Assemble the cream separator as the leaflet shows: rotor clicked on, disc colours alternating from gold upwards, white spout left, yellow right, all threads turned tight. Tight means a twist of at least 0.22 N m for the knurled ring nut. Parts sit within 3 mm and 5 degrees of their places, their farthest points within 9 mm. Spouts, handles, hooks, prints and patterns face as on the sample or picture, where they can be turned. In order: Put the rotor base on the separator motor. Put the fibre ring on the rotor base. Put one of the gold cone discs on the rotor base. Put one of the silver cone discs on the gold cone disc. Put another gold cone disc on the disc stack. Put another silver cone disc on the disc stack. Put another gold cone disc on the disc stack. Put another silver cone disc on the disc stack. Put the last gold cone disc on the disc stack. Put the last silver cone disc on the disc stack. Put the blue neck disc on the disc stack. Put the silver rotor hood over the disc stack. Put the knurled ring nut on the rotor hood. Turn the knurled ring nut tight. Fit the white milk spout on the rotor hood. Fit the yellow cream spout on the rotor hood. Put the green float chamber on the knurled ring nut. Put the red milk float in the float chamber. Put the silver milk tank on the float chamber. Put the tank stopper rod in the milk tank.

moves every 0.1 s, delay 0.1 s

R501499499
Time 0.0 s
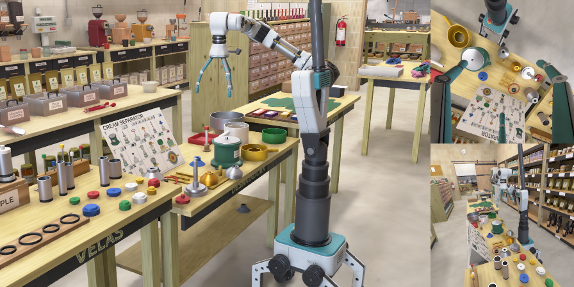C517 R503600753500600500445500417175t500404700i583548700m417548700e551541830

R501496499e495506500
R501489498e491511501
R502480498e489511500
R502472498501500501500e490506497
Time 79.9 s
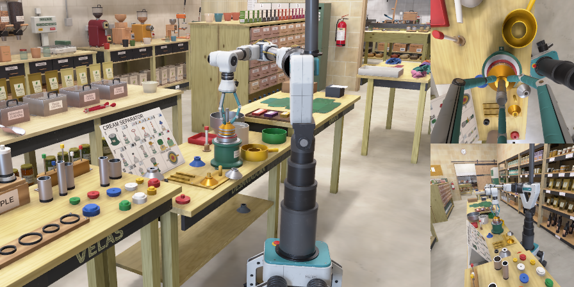C517 R513645796500600500547500412029t500478699i517509699m482510699e561568869

R501481499t500498500i502501500m499501500
R501464499t500498500i502501499m498501500
R501448497500500501500t500496500i504502500m497502500
R502438494500500502500t500495500i506504500m494503500
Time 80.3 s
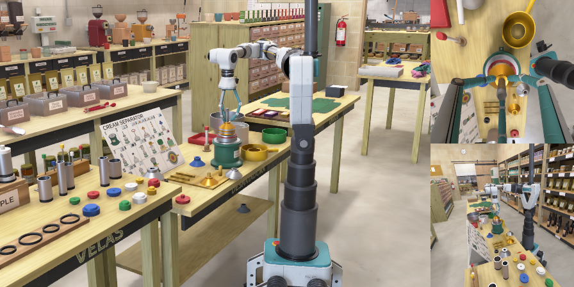C517 R513637796500600500547500411033t500476699i520510699m480511699e561565869

R503435488
R505445475500500502500m497502500e484477492
R507461463500500502500e473476486
R509486453e465481483
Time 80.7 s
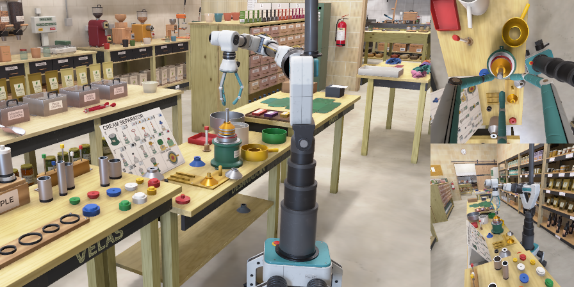C517 R513617791497600500547501411045t500471699i525514699m475514699e555557867

R510510449500500502500i500501500
R510532452500500502500i500501501
R509547457500500502500
R508556463500500502500
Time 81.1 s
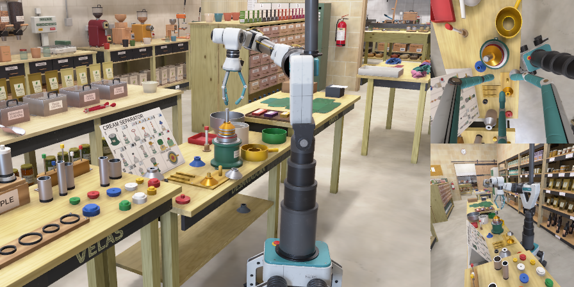C517 R516619776495600500546503411045t500471699i525515699m475514699e544554860

R507560468499500502500e468521481
R506562472499500503500
R506563475
R506563476499500503500
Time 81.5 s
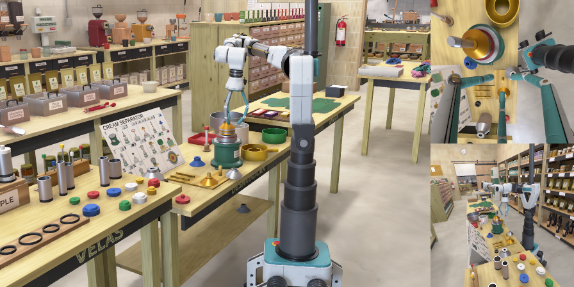C517 R518640765493600500546504411045t500471699i525515700m475514699e530560852

R506564476
R506564476500500503500e475540476
R506564477e477540473
R505563478500500503500e482540475
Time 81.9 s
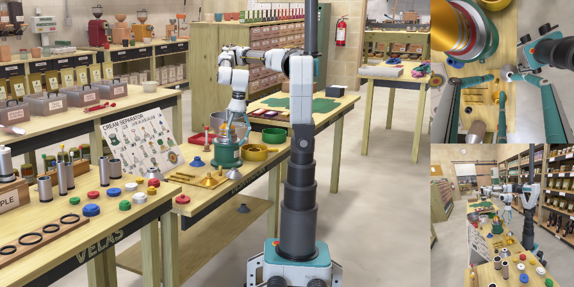C517 R520662757490600500546505411045t500471699i525515700m475514699e519573843

R505560481e488540479
R504547488500499503500
R503533494
R501517498500500502500
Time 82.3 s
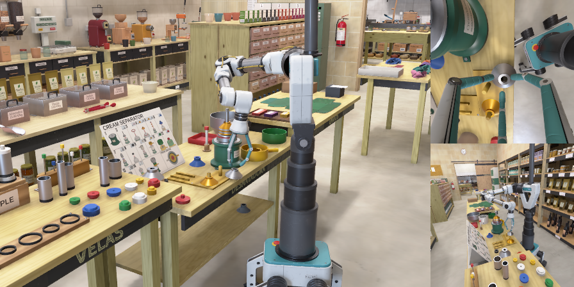C517 R521683751488599500546506411045t500471699i525515700m475514699e513587834

hold
R500501499
hold
hold
hold
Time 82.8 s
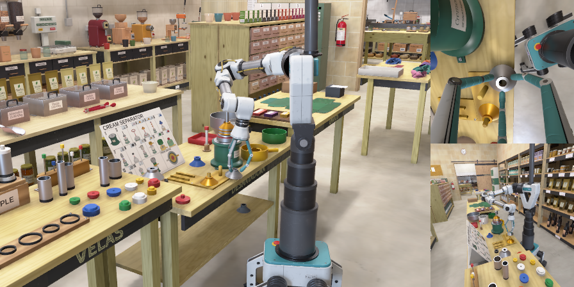C517 R521688750486599500546507411045t500471699i525515700m475514699e513590833

R501499499
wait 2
Rt500505501i495497500m504498501
Rt500510501i491494500m509495501
Rt500503499i495497498m505497499
Rt500502500i499499500m501499500
Rt500503499i498499499m502499499
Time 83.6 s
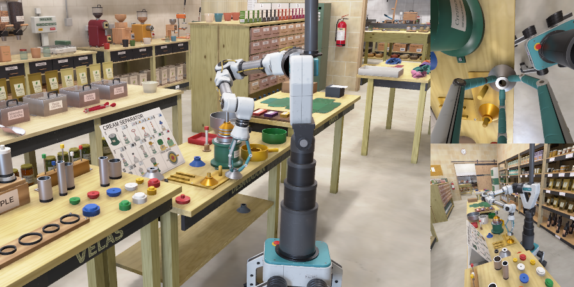C517 R521688750486599500546507411031t500477699i519511699m481511699e513590833

Rt500509499i492496499m508495498
Rt500509498i490494497m511494497
hold
hold
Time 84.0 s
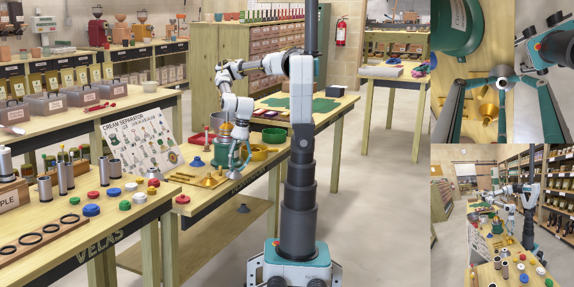C517 R521688750486599500546507411027t500481699i518511699m482510699e513590833

hold
R502492499
R503481499
R502463500e500476507
R501447502e501465509
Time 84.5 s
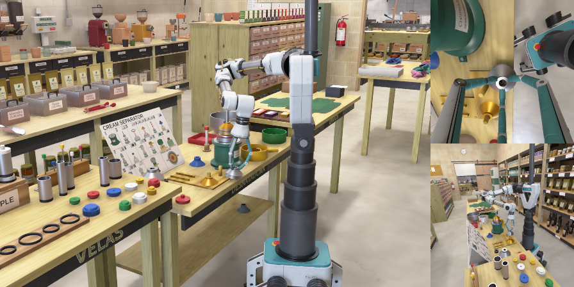C517 R521683750486599500546507411027t500481699i518510699m483510699e513587834

R499437507500500499500e508457518
R498433513e517456527
R497433520500500498500e527456533
R496434524500500497500e534458535
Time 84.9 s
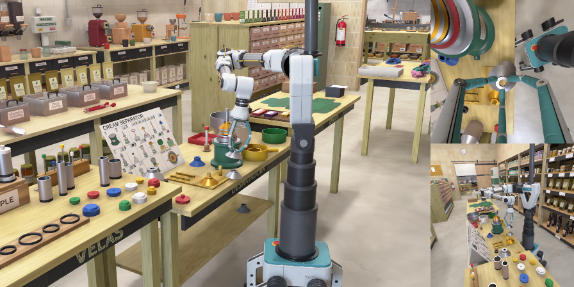C517 R521663753487599500546506411027t500481699i518510699m483510699e514576838

R495435526500500496500e540461537
R495435527500500496500
R495436528500500497500
R495437530501500497500
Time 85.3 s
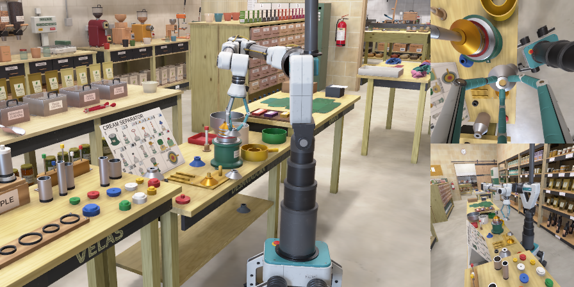C517 R519641763491600499546504411027t500481699i518510699m483510699e526562850

R493440535501500497500m509496497
R492445540501500496500
R491458548500500496500
R491473553500500497500
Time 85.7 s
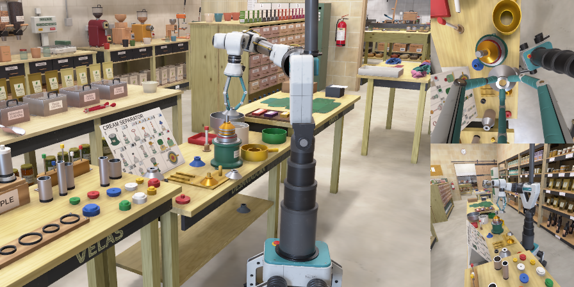C517 R516621776495600500546502411027t500481699i518510699m483510699e542555860

R491496552500500497500
R493514545501500497500
R495524529501500497500
R497523515
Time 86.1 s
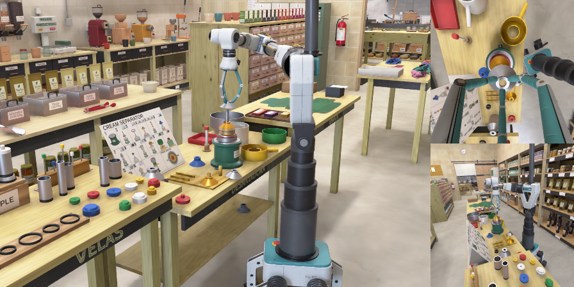C517 R513620793499600499547500411027t500481699i518510699m483510699e558560868

R499515504501500499500
R500507499
hold
hold
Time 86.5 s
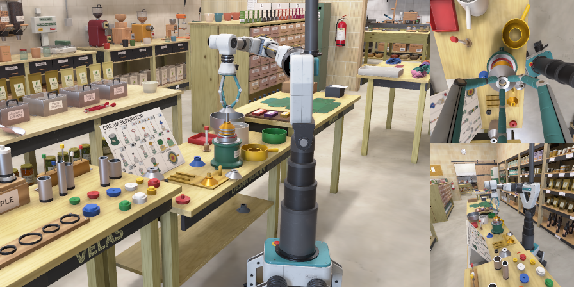C517 R513625796500600500546500411027t500481699i518510699m483510699e561563869

hold
R501499499
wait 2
R501500499
R500502499
R500507499
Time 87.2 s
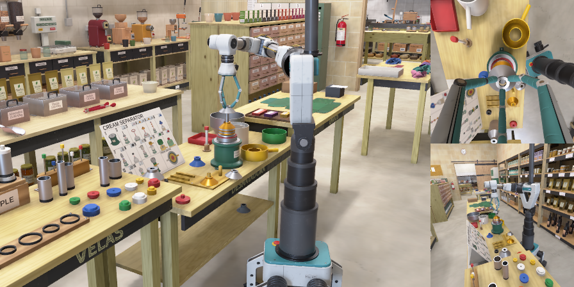C517 R512625796500600500546500411027t500481699i518510699m483510699e561563869

R500514499m509497498
R501524498e506506503
R501532498e505506502
R501535498e507509503
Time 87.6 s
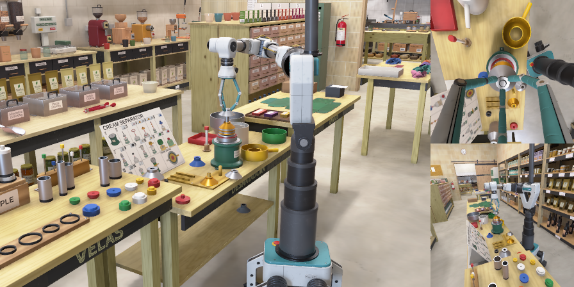C517 R512632796500600500546500411027t500481699i518510699m483511699e561564869

R501533499
R502524499
R502515499
hold
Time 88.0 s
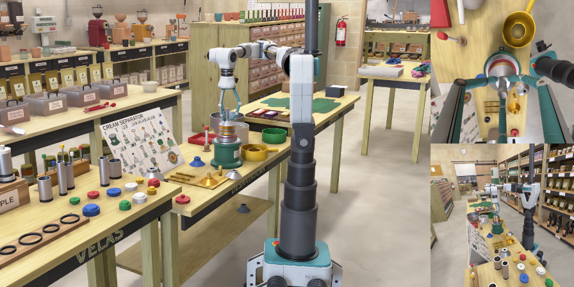C517 R512642796500600500546500411027t500481699i518510699m483511699e561567870

hold
hold
Rt500503499i495498499m504498499
R500499499t500501500i500500501m501500500
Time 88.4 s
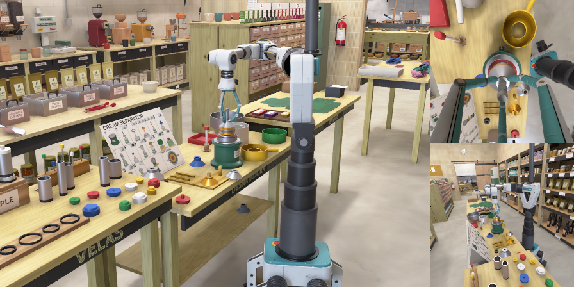C517 R512643796500600500546500411027t500481699i518510699m483511699e561567870

R500492499t500499500i501500500m499501500
R500482499t500498500i502501500m499501500
R501465499t500498500m498501500
R501451498t500497500i502501500m497501500
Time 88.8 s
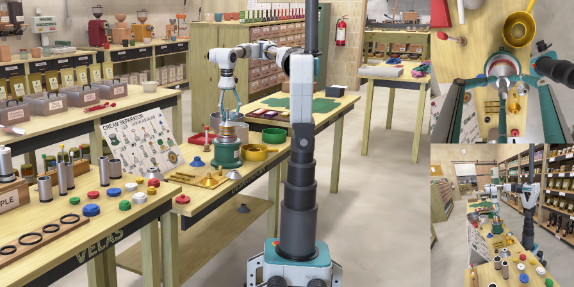C517 R512638796500600500546500411031t500479699i520511699m481512699e561566870

R500444494t500492500i506503500m493503500
R498447488i504503500e490481495
R494463476i503502500e476481489
R490483464
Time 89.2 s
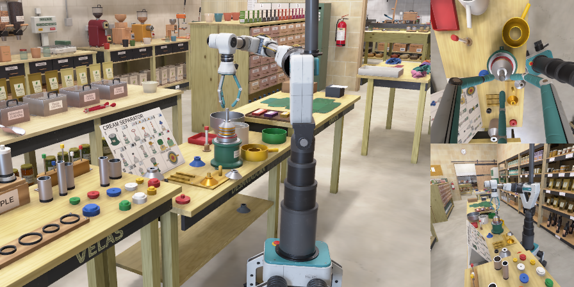C517 R511621793500600500546500411045t500471699i525514699m475515700e557560867

R487505453
R485522447
R485532445
R485536445e448506467
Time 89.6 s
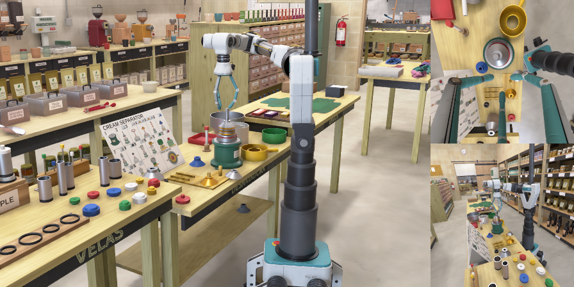C517 R507624778500600500546500411045t500471699i525514699m475515700e543557861

R485538446
R485538446
R485538447
R486539447
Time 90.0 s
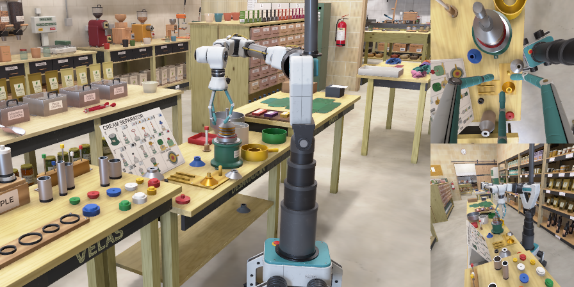C517 R501639758501600500546500411045t500471699i525514699m475515700e520561843

R487542449
R487545452
R488548456e473525460
R489552460
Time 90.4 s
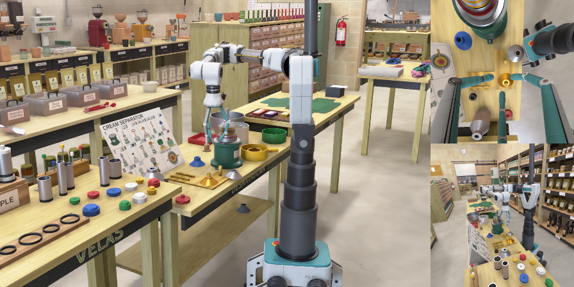C517 R496655741501600500546500411045t500471699i525514699m475515700e507569827

R491555466
R493559471
R495560479
R497557485
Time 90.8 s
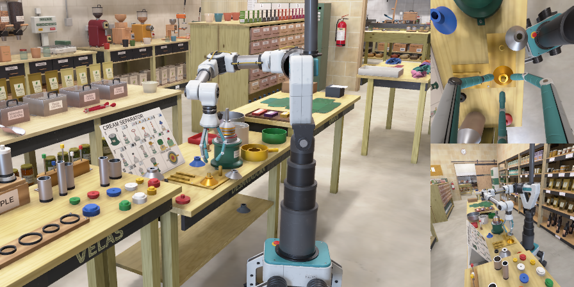C517 R493673731501600500546500411045t500471699i525514699m475515700e502578818

R499546492
R500532496
R500517498
R500507499
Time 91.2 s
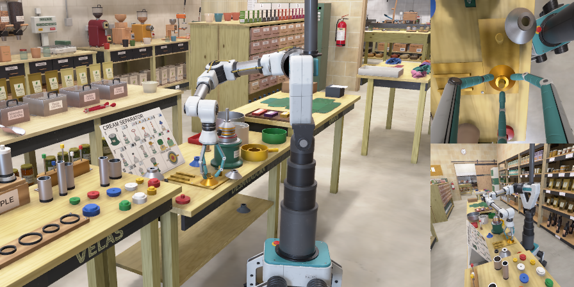C517 R492688728500600500546500411045t500471699i525514699m475515700e501588813

hold
R501500499
hold
R501499499
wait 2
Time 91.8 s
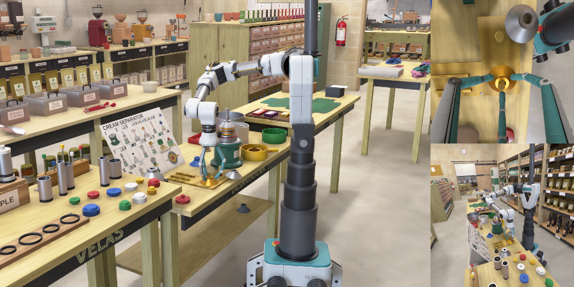C517 R492689728500600500546500411045t500471699i525514699m475515700e502590812

hold
Rt500502500i498499500m502498500
Rt500508500i493496500m507496500
Rt500501500i498499500m502499500
Rt500506499i493496498m508496498
Rt500503500i497499500m503498500
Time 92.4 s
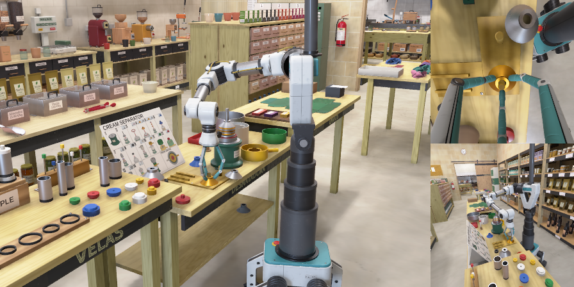C517 R492689728500600500546500411036t500475699i521512699m479512700e502590812

Ri497498500m504498500
Rt500499501i502501501m499501501
Rt500503499i496498499m505497499
Rt500506498i492496498m508495497
hold
Rt500506498i491495497m509495497
Rt500505499i493496498m507497498
Rt500504500i494497499m506498499
Ri495497499
R501499499t500504499i494497499m507497498e499496500
R501493499t500505498i493496498m508496497
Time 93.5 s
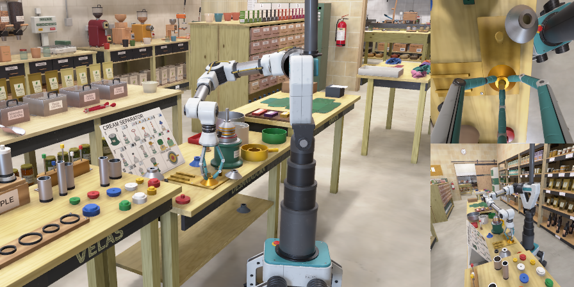C517 R492689728500600500546500411028t500479699i518510699m482510699e502589812

R501484499i492495498m509495497
R501467500t500504499i494497498m507496498
R502452502i495498498m506497498
R504443509
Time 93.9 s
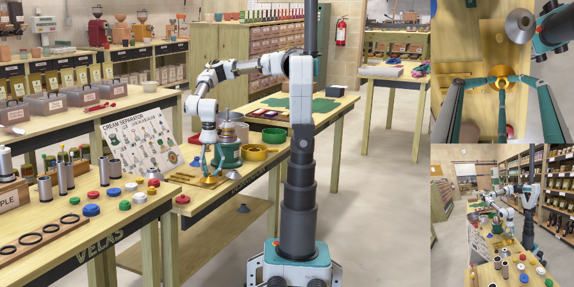C517 R492684728500600500546500411028t500479699i518510699m483510699e501586813

R507441517t500503499
R510443528i494497499
R512446534
R513449538e524469540
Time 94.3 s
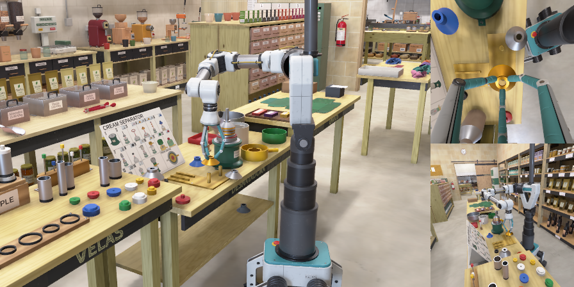C517 R494663735500600500546500411028t500479699i518510699m483510699e505573824

R513449539t500504499i493497498m506496498
R513450540m507496498
R514450540t500505499i492497498
R514451541m508496498
